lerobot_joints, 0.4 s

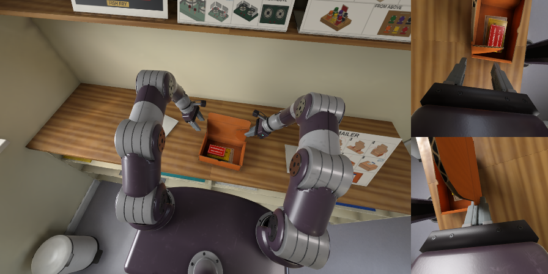R joints 5 51 21 78 55 42 42, 530 -111 178, 9 54 -84, 100 -7 6, 6. L joints 8 47 25 72 38 46 48, 527 154 195, 1 -44 -90, -100 8 -5, 57. Torso joints 885. Base. Head 12 58. Camera 12 14 907, 52 11 -85, 21 -98 0
{"right_j1.pos": 5.3, "right_j2.pos": 51.0, "right_j3.pos": 21.2, "right_j4.pos": 78.0, "right_j5.pos": 55.2, "right_j6.pos": 41.6, "right_j7.pos": 41.7, "right_grip.pos": 6, "left_j1.pos": 7.8, "left_j2.pos": 46.6, "left_j3.pos": 25.0, "left_j4.pos": 72.0, "left_j5.pos": 37.5, "left_j6.pos": 45.7, "left_j7.pos": 48.0, "left_grip.pos": 61, "t1.pos": 885.2, "forward.pos": 0.0, "left.pos": 0.0, "turn_left.pos": 0.0, "pan.pos": 11.8, "tilt.pos": 57.7}

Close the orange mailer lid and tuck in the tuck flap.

{"right_j1.pos": 5.3, "right_j2.pos": 51.1, "right_j3.pos": 21.3, "right_j4.pos": 78.0, "right_j5.pos": 55.4, "right_j6.pos": 41.4, "right_j7.pos": 41.5, "right_grip.pos": 5, "left_j1.pos": 5.9, "left_j2.pos": 46.2, "left_j3.pos": 21.9, "left_j4.pos": 70.3, "left_j5.pos": 33.2, "left_j6.pos": 45.9, "left_j7.pos": 54.7, "left_grip.pos": 61, "t1.pos": 885.2, "forward.pos": 0.0, "left.pos": 0.0, "turn_left.pos": 0.0, "pan.pos": 11.8, "tilt.pos": 57.7}
